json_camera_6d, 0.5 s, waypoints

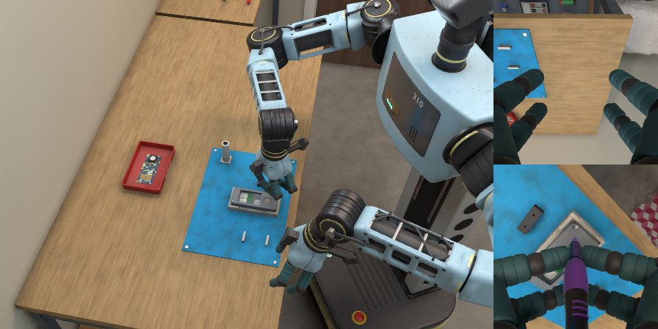R 60 55 1305, 0 63 78, 53 66 -53, 3, tips 18 -10 107, 19 9 108, -19 5 109, -19 -5 109. L 77 200 1060, -34 53 78, -19 77 -61, 58, tips 19 37 131, 19 -36 131, -19 -37 131, -19 36 131. Base. Camera 1135, 0 -62 -79
{"right": {"position": [0.060, 0.055, 1.305], "rotation": [0.847, -0.412, 0.337, 0.532, 0.660, -0.530], "gripper": 0.003, "thumb": [0.018, -0.010, 0.107], "index": [0.019, 0.009, 0.108], "middle": [-0.019, 0.005, 0.109], "ring": [-0.019, -0.005, 0.109]}, "left": {"position": [0.077, 0.200, 1.060], "rotation": [0.919, 0.358, 0.164, -0.192, 0.771, -0.607], "gripper": 0.058, "thumb": [0.019, 0.037, 0.131], "index": [0.019, -0.036, 0.131], "middle": [-0.019, -0.037, 0.131], "ring": [-0.019, 0.036, 0.131]}, "base": [0.000, 0.000, 0.000]}

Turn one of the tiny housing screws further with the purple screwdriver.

{"right": {"position": [0.058, 0.053, 1.306], "rotation": [0.908, -0.323, 0.266, 0.419, 0.709, -0.567], "gripper": 0.000, "thumb": [0.017, 0.000, 0.099], "index": [0.027, -0.006, 0.094], "middle": [-0.019, -0.013, 0.092], "ring": [-0.019, 0.013, 0.092]}, "left": {"position": [0.077, 0.200, 1.060], "rotation": [0.919, 0.358, 0.164, -0.192, 0.771, -0.608], "gripper": 0.058, "thumb": [0.019, 0.037, 0.132], "index": [0.019, -0.037, 0.131], "middle": [-0.019, -0.037, 0.131], "ring": [-0.019, 0.037, 0.131]}, "base": [0.000, 0.000, 0.000]}
